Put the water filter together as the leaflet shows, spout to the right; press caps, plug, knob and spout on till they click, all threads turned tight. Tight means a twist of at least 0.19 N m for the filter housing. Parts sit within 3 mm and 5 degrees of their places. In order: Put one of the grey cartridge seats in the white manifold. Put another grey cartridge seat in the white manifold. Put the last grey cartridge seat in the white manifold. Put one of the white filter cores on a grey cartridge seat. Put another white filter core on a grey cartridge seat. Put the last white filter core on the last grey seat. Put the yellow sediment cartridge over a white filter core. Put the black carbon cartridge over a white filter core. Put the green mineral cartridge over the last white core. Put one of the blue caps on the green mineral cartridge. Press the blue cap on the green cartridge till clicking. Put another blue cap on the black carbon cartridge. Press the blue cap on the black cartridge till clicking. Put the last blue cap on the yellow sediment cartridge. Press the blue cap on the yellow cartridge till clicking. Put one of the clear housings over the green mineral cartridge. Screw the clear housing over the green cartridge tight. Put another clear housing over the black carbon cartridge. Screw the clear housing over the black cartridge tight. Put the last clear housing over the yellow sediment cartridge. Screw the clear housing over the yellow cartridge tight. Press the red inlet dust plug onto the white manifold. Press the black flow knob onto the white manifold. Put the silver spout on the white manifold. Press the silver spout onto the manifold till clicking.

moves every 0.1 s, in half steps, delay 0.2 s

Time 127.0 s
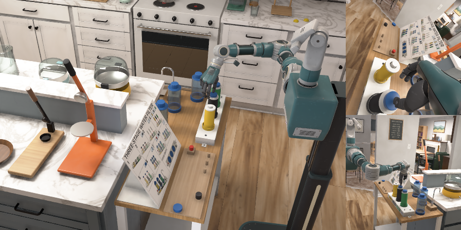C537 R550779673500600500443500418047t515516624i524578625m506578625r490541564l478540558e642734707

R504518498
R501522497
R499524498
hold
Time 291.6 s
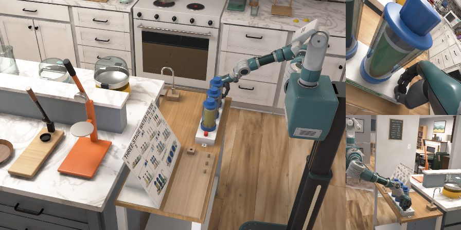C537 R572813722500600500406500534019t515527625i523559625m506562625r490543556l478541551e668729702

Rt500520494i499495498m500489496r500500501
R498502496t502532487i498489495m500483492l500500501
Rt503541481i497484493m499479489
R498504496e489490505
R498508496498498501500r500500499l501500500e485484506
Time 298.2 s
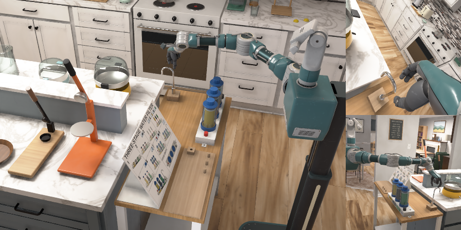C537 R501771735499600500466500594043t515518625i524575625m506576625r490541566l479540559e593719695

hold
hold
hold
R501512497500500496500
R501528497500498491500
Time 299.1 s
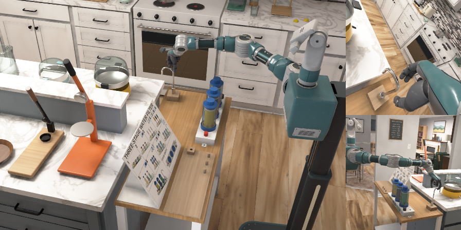C537 R502778735504600500465501594043t515518625i524575625m506576625r490541566l479540559e591721694

R503530497500500500500
hold
hold
hold
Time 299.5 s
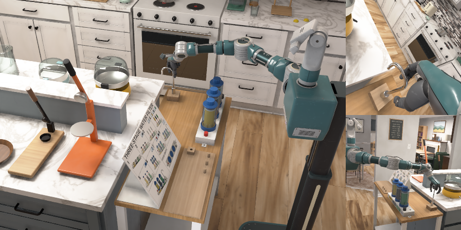C537 R502786735504600500465501594043t515518625i524575625m506576625r490541566l479540559e591725693

hold
Rt500505500i500495500m500495500
hold
Rt500505500i500495500m500495500
Rt500505500i500495500m500495500
Rt500505500i500495500m500495500
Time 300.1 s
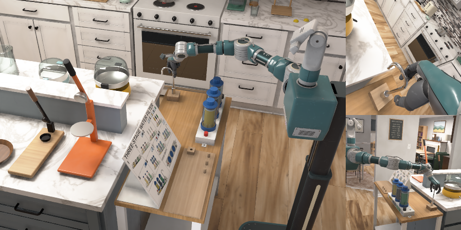C537 R502786735504600500465501594036t515521625i524572626m506572625r490541566l479540559e591725693

Rt500505500i500495500m500495500
Rt500506500i500494500m500495500
Rt500506500i500494500m500495500
Rt500505500i500494500m500495500
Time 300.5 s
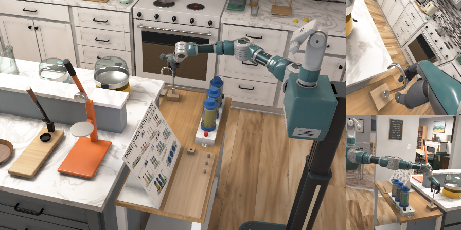C537 R502786735504600500465501594024t515527625i524566626m506566625r490541566l479540559e591725693

Rt500506500i500494500m500495500
Rt499506500i500494500m500495500
Rt499506500i500494500m500495500
Rt500506500i500494500m500495500
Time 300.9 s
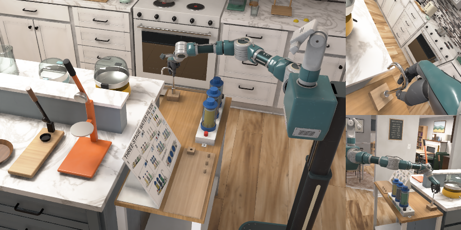C537 R502786735504600500465501594011t516533625i524559626m506560625r490541566l479540559e591725693

Rt500502499i500496499m500499499
Rt501508497i499497498m500498498r500500499
Rt502513495i498496498m500496498r500500497l500500498
Rt502513495
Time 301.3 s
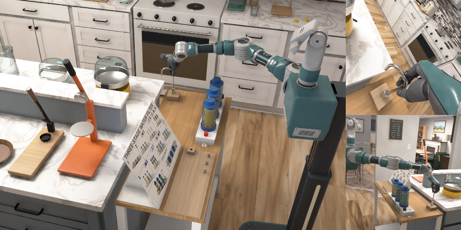C537 R502786735504600500465501594003t515536626i524553626m506556626r490541566l479540559e591725693

Rt501509497r500500497l501500497
Rr500500497
Rm499495497l501501498
Rr500500497l500500498
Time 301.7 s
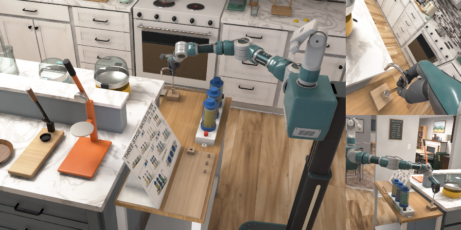C537 R502786735504600500465501594001t515539624i524553626m507556626r490540563l479540557e591725693

hold
Rm500496498r500500497l500500498
hold
Rr500501498l500501498
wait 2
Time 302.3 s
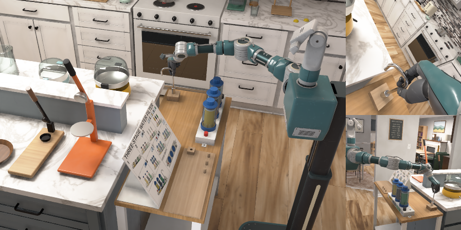C537 R502786735504600500465501594001t515539624i523553626m506556625r490541558l479540553e591725693

Rr499501499l500501499
hold
hold
Rm500496499r500501499l500500499
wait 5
R503484497
R503470497
R507452497
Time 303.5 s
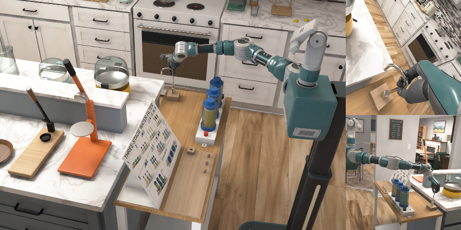C537 R502786735504600500465501594001t515539624i523553626m506556625r490543556l478542551e591725693

R514446496500504500500
R534454494500528500500t501510497i499495498m500495498
R559472490501554502500t501511496m500495497e509480507
R578484488503570501500t502513496i499494498m499494497e515484509
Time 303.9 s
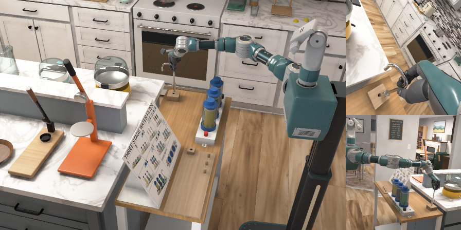C537 R504777735504600500468501595001t515539624i523553626m506556625r490543556l478542551e592722695

R586488487503574501500e513492510
R590492487502578499500e514498507
R590494487500578500500e512502508
R590494487500578500500e517502508
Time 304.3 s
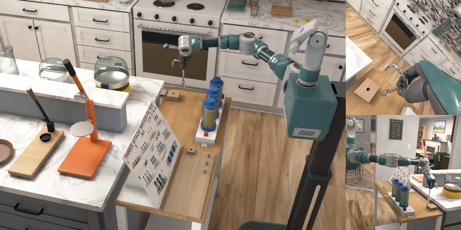C537 R518774733502600500514500599000t515540624i524552626m505555625r490543556l478542551e597719697

R590494487500578500500e519504509
R592492486502578499500e520508511
R591494484501578497500e524498509
R591494484502578499500e524472509
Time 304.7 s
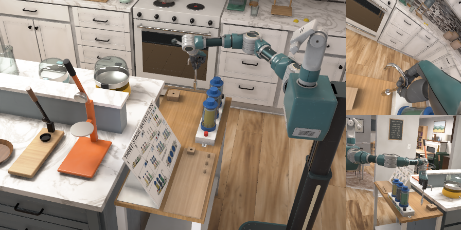C537 R536773731501600499563500578000t515540624i524552626m505555625r490543556l478542551e601719699

R588492486500578500500e527454508
R584494487500576500500e531454506
R574498490500568500500e527466506
R551514493500546500500t501511496i498494497e519486505
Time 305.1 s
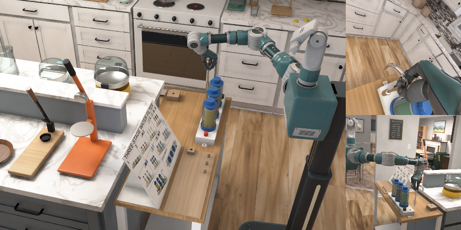C537 R553772728500600500593500535000t515540624i524552626m505555625r490543556l478542551e608714702

R528524494500522500500
R513528494
R505520496
R503510497
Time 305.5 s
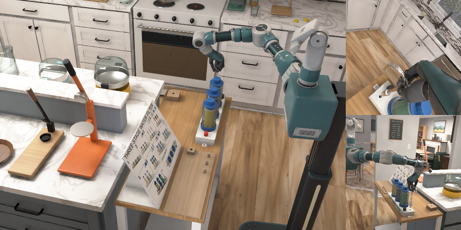C537 R562775727500600500600500509000t515540624i524552625m505555625r490543556l478542551e613710703

R503502497
hold
hold
hold
R501498497
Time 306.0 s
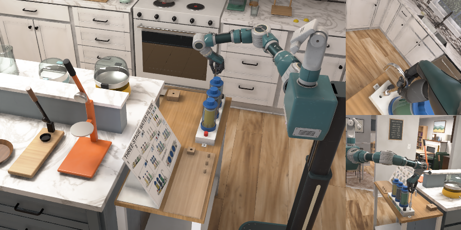C537 R562778727500600500600500509000t515540624i524552625m505555625r490543556l478542551e613712703

R500500496
hold
R500500496
R500500496
R498502494
hold
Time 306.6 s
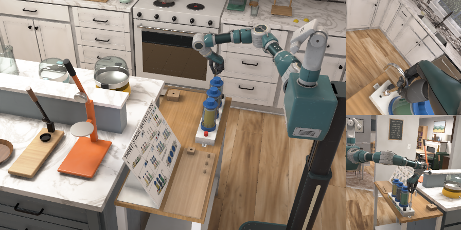C537 R562778727500600500600500509000t515540624i524552625m505555625r490543556l478542551e612712703

R500500496
hold
hold
hold
hold
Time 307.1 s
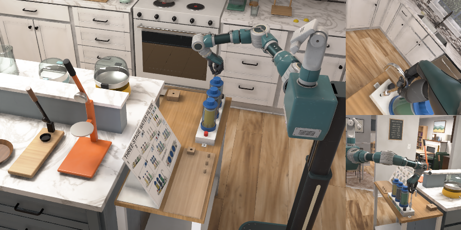C537 R561779727500600500600500509000t515540624i524552625m505555625r490543556l478542551e612712703

hold
hold
R501498497
R501500497
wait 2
R502498499
Rt500510496
hold
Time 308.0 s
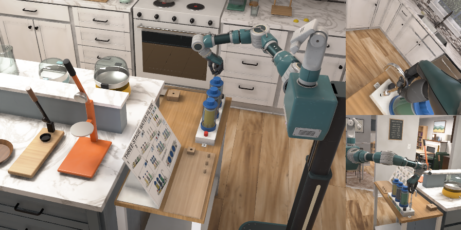C537 R561779727500600500600500509000t515540624i524552625m505555625r490543556l478542551e611712703

R503500497t502512496i498495498
R503502497
R503502497
R503502497
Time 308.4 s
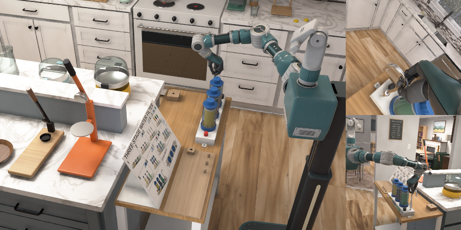C537 R561779727500600500600500509000t514540624i524552625m505555625r490543556l478542551e611712703

R503504497
R503506497
R503508497
R503508497
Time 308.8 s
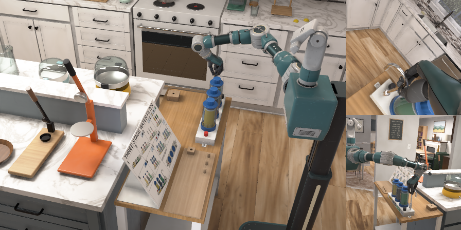C537 R561781727500600500600500509000t515540624i523553625m505555625r490543556l478542551e611712703

R502510495500498500500
R502508495
R502508495500498500500
R502504495500498500500
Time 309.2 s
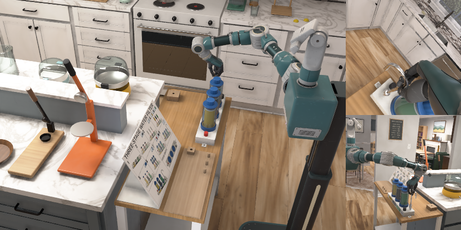C537 R561783727500600500600500510000t515540624i523553625m505555625r490543556l478542551e611713703

R501502497
R501500497
hold
hold
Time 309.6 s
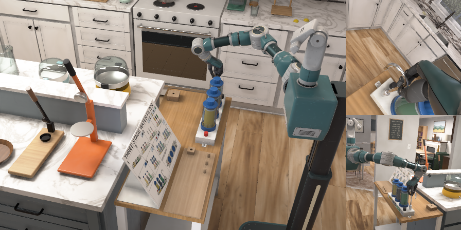C537 R561784726501600500599499511000t515540624i523553625m505555625r490543556l478542551e611713703

hold
Rt502509496i499496498m500496498l500500501
Rt501501498i500503499m501502499r500499502l500500503
Rt501491500i501510500m501508500r500498507l501498506
Rt500488501i500511501m501509501r500498505l501498507
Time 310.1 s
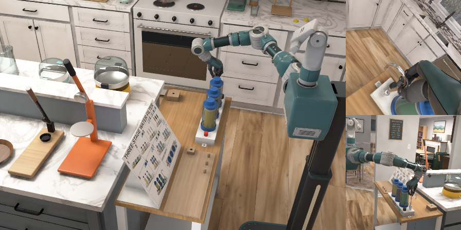C537 R561784726501600500599499511000t515540624i524553625m505555625r490543556l478542551e610713703

Rt500488501i500510501m501508501r500499503
Rt500494500i500505500r500500502l501499503
Rt500498500i500501500m500501500r500500502
Rr500500502
